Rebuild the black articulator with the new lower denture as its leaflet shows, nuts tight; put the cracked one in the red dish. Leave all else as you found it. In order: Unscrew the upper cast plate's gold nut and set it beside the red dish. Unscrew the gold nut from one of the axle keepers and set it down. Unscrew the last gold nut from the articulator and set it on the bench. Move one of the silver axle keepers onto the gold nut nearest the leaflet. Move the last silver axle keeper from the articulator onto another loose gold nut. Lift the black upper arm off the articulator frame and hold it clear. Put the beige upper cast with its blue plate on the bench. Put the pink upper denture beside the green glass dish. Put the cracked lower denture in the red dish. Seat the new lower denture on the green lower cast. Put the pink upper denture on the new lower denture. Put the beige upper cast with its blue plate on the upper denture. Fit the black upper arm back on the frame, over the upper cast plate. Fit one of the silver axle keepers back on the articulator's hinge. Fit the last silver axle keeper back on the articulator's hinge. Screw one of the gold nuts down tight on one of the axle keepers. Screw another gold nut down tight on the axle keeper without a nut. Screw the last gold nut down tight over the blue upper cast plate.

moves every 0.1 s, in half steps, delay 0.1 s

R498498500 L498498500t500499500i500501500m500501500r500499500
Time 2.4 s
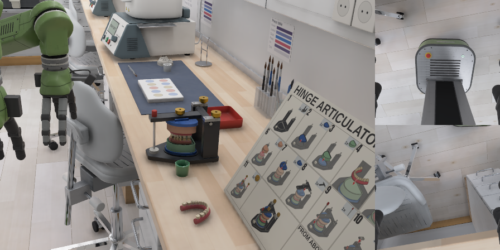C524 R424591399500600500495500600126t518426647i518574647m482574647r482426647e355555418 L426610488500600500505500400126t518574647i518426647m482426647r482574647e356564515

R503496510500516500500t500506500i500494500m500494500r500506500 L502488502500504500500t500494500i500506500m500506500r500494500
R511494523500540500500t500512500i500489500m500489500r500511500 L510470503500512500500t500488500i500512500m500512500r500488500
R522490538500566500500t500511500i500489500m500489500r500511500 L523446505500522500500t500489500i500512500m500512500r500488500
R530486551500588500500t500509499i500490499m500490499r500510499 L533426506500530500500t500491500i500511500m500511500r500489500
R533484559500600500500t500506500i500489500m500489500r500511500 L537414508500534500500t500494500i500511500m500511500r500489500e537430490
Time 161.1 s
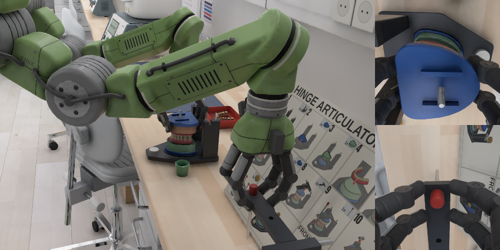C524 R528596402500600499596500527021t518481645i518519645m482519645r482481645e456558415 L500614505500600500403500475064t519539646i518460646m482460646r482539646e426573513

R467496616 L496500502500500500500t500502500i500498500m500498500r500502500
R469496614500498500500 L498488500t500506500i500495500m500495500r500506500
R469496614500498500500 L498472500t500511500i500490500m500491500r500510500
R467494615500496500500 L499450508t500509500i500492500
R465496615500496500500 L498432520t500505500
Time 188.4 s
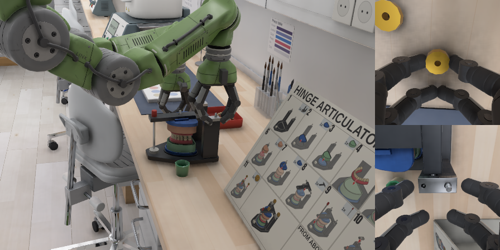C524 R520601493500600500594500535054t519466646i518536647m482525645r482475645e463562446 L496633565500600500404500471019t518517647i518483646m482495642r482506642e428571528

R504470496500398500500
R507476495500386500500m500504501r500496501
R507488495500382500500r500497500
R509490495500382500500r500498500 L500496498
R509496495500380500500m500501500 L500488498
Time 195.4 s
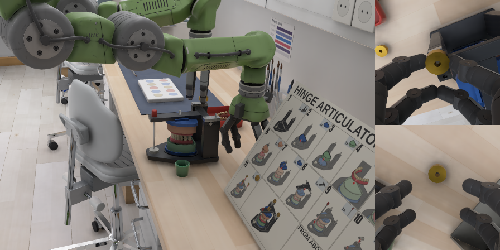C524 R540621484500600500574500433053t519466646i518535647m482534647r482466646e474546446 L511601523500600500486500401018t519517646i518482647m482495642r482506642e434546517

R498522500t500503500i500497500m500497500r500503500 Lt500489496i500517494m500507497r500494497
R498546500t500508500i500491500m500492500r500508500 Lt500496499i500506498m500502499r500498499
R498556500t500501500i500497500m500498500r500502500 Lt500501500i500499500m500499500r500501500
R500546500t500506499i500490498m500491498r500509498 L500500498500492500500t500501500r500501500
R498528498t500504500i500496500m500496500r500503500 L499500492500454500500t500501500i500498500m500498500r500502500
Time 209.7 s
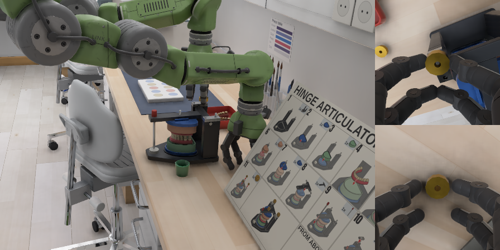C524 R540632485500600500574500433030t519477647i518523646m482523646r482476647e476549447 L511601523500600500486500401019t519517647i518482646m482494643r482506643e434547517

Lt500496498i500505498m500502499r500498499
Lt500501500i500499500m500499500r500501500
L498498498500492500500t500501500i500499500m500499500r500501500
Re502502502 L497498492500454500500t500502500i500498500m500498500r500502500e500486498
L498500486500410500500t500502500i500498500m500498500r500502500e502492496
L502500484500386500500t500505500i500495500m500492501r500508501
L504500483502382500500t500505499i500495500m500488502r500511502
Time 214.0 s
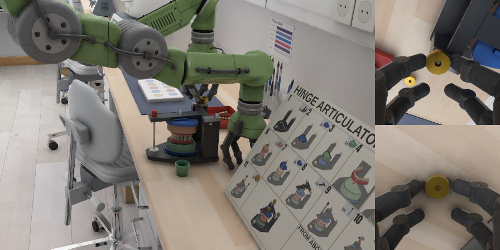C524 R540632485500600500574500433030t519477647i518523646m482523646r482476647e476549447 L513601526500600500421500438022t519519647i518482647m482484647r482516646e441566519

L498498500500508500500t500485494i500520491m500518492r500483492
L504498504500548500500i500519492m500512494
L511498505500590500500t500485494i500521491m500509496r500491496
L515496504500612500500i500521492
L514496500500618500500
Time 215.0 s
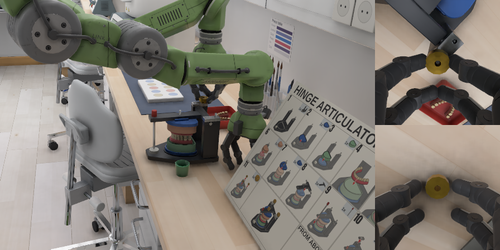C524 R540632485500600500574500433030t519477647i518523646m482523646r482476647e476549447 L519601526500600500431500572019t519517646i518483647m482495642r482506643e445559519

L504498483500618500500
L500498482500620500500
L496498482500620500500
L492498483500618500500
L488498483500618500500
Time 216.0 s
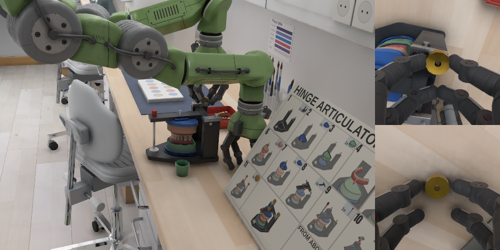C524 R540632485500600500574500433030t519477647i518523646m482523646r482476647e476549447 L516601519500600500597500523019t519517646i518483647m482495642r482506643e440552516

L480498502500612500500
L486498504500572500500
L494498501500528500500
hold
L498498500
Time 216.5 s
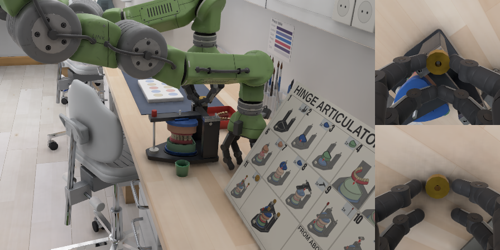C524 R540632485500600500574500433030t519477647i518523646m482523646r482476647e476549447 L513601519500600500592500460018t519517647i518483647m482495642r482506643e437550516

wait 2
L494498503500526500500
L490498503500554500500
L489498505500568500500
L491498507500568500500
L491498507500568500500
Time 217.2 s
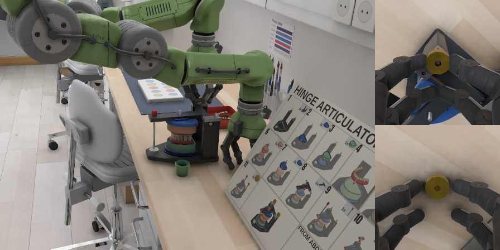C524 R540632485500600500574500433030t519477647i518523646m482523646r482476647e476549447 L512601520500600500572500430019t519517646i518483647m482495642r482506643e435549516

L493498507500568500500
L493498509500568500500
L495498509500564500500
L496498504500542500500
hold
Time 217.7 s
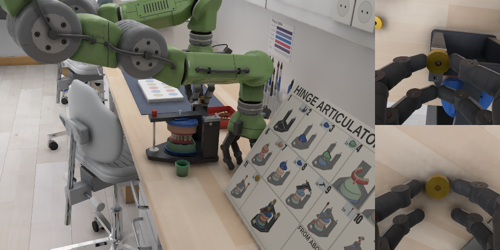C524 R540632485500600500574500433030t519477647i518523646m482523646r482476647e476549447 L511601522499600500522500403019t519517646i518483647m482495642r482506643e434546517

hold
Li501521490
Rt500504500i500497500m500498500r500503500 Lt499489496i501516493m500506497r500493497
Rt500506500i500495500m500495500r500505500 Lt500496499i500506498m500502499r500498499
R498500498500498500500t500506500r500505500 L498498498500500498500t500501500i500500501m500499500r500501500
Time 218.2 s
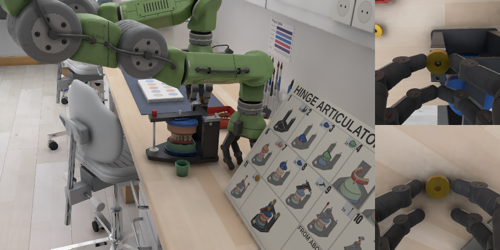C524 R540632485500600500574500433025t519480647i518521647m482521646r482479647e476549447 L511601522499600500520500402020t520518647i518482647m482494642r482507643e434546517

Rt500506500i500495500m500495500r500505500 Lt500501500i500499500m500499500r500501500
R498498498500500500500t500501499i500499500m500495500r500505500 L498498500t500502500i500499500m500498500r500502500
Rt500503499i500498500m500499500r500502500 L498488500t500502500i500498499m500498500r500502500
Rt500508497i500490496m500493497r500508497 L498476502500498500500t500506499i500495499m500492501r500508501
Rt500513495i500483493m500486494r500514494 L496462517500486500500t499505500i500496500m500488503r500511503
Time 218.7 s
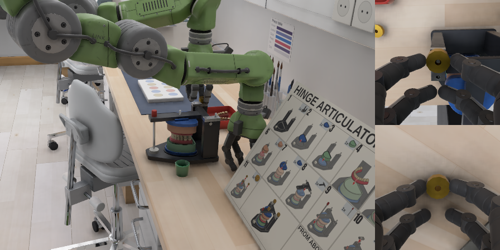C524 R540632485500600500574500433020t519483647i518519647m482515646r482485646e476549447 L511599522500600500520500402027t520522647i518479647m482491643r482511643e434546517

Rt500515494i500478491m500483492r500517492 L494460539500470500500t499502500m500488503r500511503
R498488500i500479492m500488495 L494486569500456500500m500491503r500508502
R498474500t500515494i500479492 L492522591500446502500r500505501
R498450500r500508497 L490554592500444502500m500497501
R498426500 L493570581502444500500
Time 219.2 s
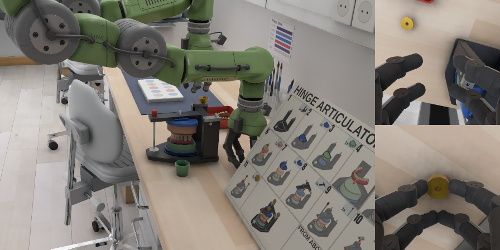C524 R540627484500600500574500433018t519484647i518518646m482506642r482494642e475548446 L510599540499600499555500417032t519524647i518476647m482478646r482522646e435547522

R496400500 L493586561502446500500
R488386503 L495590541502448498500m500499500
R471386511 L496580521502456498500
R452398522 L497560506502468498500
R427422532 L498534500502482498500
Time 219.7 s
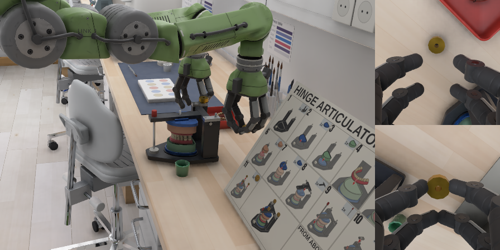C524 R535601487501600501574500433018t519484647i518518646m482506642r482495643e469541445 L509620550499600499584500446032t519524647i518476647m482477647r482523646e436556526

R412450540498502502500
R419480535
R441498527
R467504514
hold
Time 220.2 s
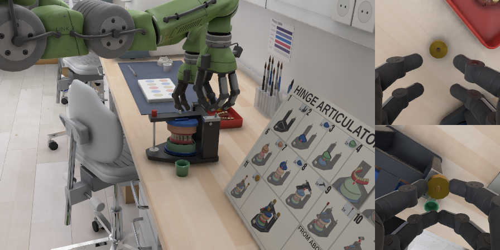C524 R519595495500600500574500432018t519484647i518518646m482506642r482495643e460541445 L509621550500600500586500449032t519524647i518476647m482477647r482523646e436557525

hold
hold
R496502498
R496504498
R496506498 L496498498
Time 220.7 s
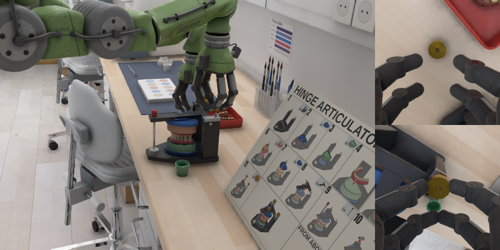C524 R519596495500600500574500432018t519484647i518518646m482506642r482495643e460541445 L509621550500600500586500448032t519524647i518476647m482477647r482523646e435557525

R498508498
R498510498
R498510498
R498510498
R498510498
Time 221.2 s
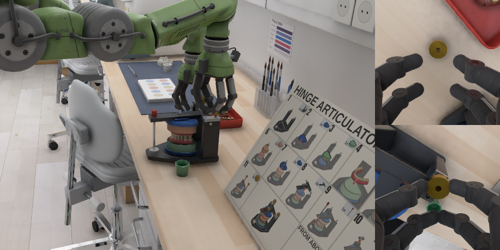C524 R519599495500600500574500432018t519484647i518518646m482506642r482495643e460542445 L509621550500600500586500448032t519524647i518476647m482477647r482523646e435557525

R498506498
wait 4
R498500498
hold
hold
R494500503500546500500
R489502509500594500500
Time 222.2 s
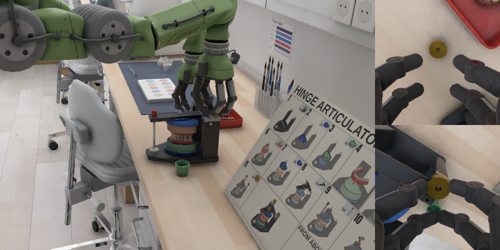C524 R519600495500600500572500431018t519484647i518518646m482506642r482495643e460543445 L509621550500600500586500448032t519524647i518476647m482477647r482523646e435557525

R490502515500618500500
R494500517500622500500
R498500516500622500500
R502500516500620500500
R504500516500620500500
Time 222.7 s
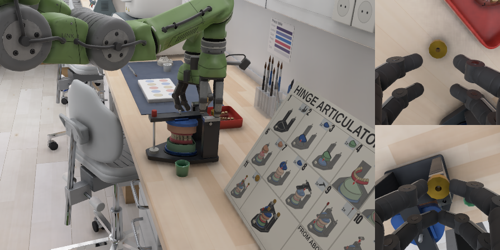C524 R518600499500600500477500403018t519484647i518518646m482506642r482495643e461548448 L509621550500600500586500448032t519524647i518476647m482477647r482523646e435557525

R508500513500620500500
R511500511500620500500e516504514
R513500509500620500500
R515500504500620500500
R514500500502622500500
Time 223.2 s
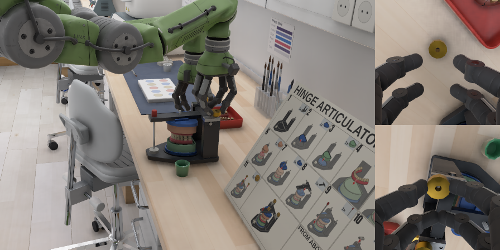C524 R521600502500600499404500473018t519484647i518518646m482506642r482495643e465550451 L509621550500600500586500448032t519524647i518476647m482477647r482523646e435557525

R516500496502620500500i500478491
R513500494500620500500
R513500490500620500500
R511500487500622500500
R508500485500622500500
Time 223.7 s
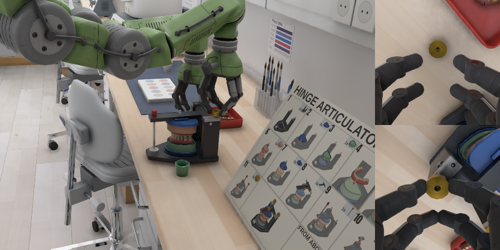C524 R525600501500600500430500572018t519484647i518518646m482506642r482495643e468553452 L509621550500600500586500448032t519524647i518476647m482477647r482523646e435557525

R504500483500620498500
R502500482500620498500
R498502480500620500500
R494502481500622500500
R490500483500622500500
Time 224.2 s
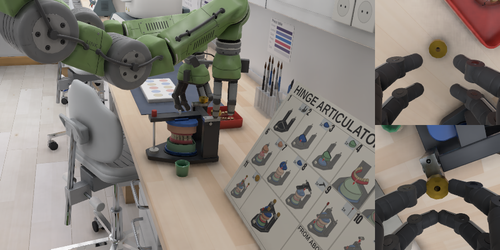C524 R526600496500600500529500596018t519483647i518517646m482506642r482495643e468558450 L509621550500600500586500448032t519524647i518476647m482477647r482523646e435557525

R486500485500620500500
R485502488500620500500
R483502490500620500500
R481500494500612500500
R487500495498574500500
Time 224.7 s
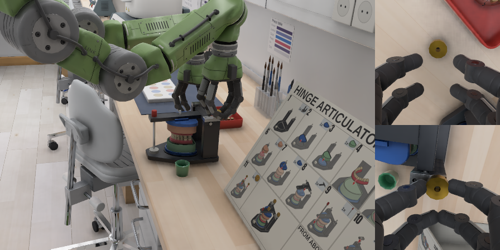C524 R523600494500600501598500521018t518483647i518518646m482506642r482495643e465563448 L509621550500600500586500448032t519524647i518476647m482477647r482523646e435557525

hold
hold
R498500498
Rt500512496i500484494m500494498r500506497 L498502498
Rt500504499i500494498m500498499r500502499 L498522498500502500500
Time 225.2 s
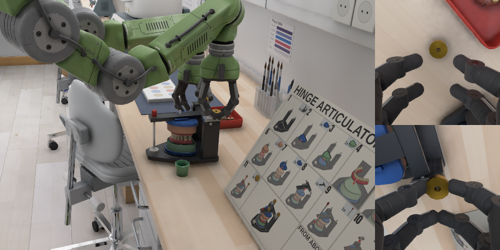C524 R522600493500600500600500498018t518483647i518518646m482506642r482494643e465563448 L509622550500600500586500448032t519524647i518476647m482477647r482523646e435557525

Rt500499500i500501500m500501500r500499500 L498544498
R498502498t500499500i500501500m500501500r500499500 L498554498500502500500
R500502498500492498500t500498500i500501500m500502500r500498500 L500546498
R506500499500452498500t500498500i500502500m500502500r500498500 L498528498
R510498499500408500500t500494500i500505500m500508501r500492501
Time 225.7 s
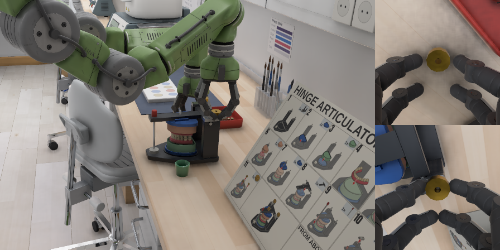C524 R522601494500600500599500511024t518481647i518520647m482509643r482492643e465563448 L509633550500600500585500447032t519524647i518476647m482477647r482523646e436560526

R512496503500384500500i500505500m500511502r500488502
R513498505500380500500t500497500m500511503r500488503
R511498509500380500500t500500499i500501500m500508502r500491502
R510498513502380500500i500499500m500505502
R506498515502380500500r500497501
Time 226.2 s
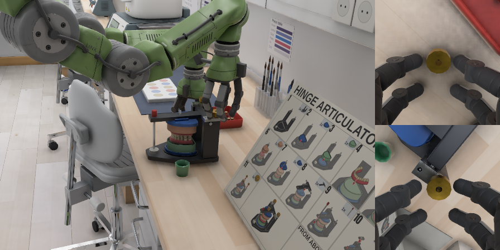C524 R526600496500600500540500592032t518476646i518525647m482522646r482478646e467559450 L509633550500600500585500447032t519524647i518476647m482477647r482523646e436560526

R500498516500380500500
R496496517500380500500m500501500
R494496515500380500500
R489498513502380500500
R485500512502380500500
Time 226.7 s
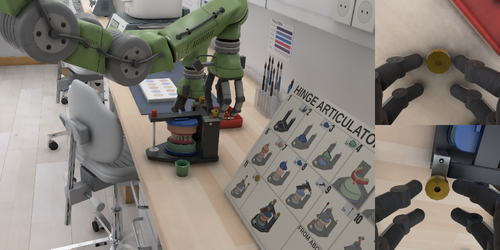C524 R525600500499600500438500579031t518477646i518524646m482523646r482477647e468555452 L509633550500600500585500447032t519524647i518476647m482477647r482523646e436560526

R483498510500380500500
R483498506500382500500
R480498500500380500500
R480498498502380500500
R481498494502380500500
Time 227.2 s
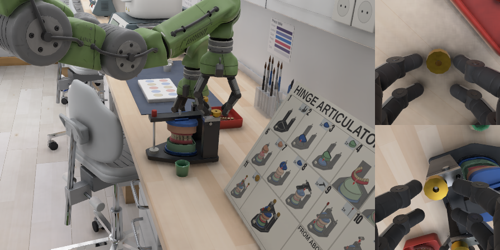C524 R521600502500600500401500484031t518477646i518524646m482523646r482477647e465552451 L509633550500600500585500447032t519524647i518476647m482477647r482523646e436560526

R481500490500380500500
R483498488500380500500
R486498485500380500500
R490498481500380500500
R494500481500388500500
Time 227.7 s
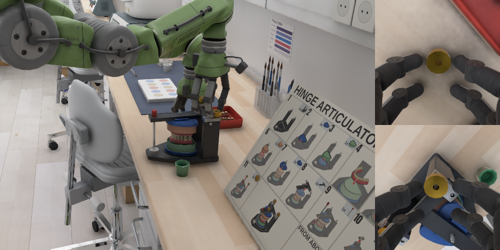C524 R517600499500600500467500406031t518477646i518524646m482523646r482477647e461549448 L509633550500600500585500447032t519524647i518476647m482477647r482523646e436560526

R496498486500428500500
R497498494500470500500e498476496 Le502502502
hold
hold
hold
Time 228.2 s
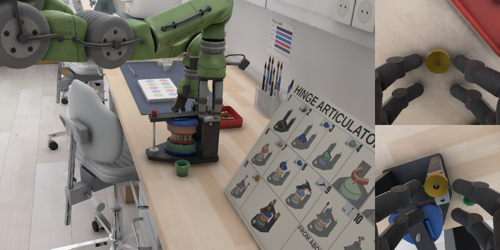C524 R517600498500600500499500400031t518477646i518524646m482523646r482477647e460546446 L509633550500600500585500447032t519524647i518476647m482477647r482523646e436561526

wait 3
R500498498
hold
hold
R498498498
hold
Rt500505500i500495500m500495500r500505500
R500498500t500509500i500490500
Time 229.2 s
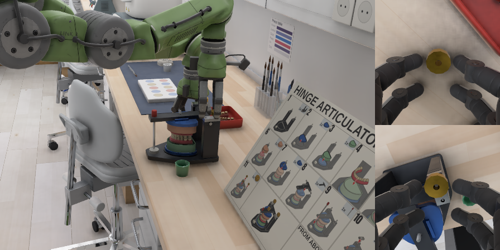C524 R517600498500600500499500400029t518478646i518523647m482522646r482477647e460546447 L509633550500600500585500447032t519524647i518476647m482477647r482523646e436561526

Rt500504500i500495500r500505500
Rt500499500i500495500m500495500r500505500
Ri500500499m500495500r500505500
Rt500503499i500495498m500497499r500503499
Rt500509497i500488495m500492496r500509496
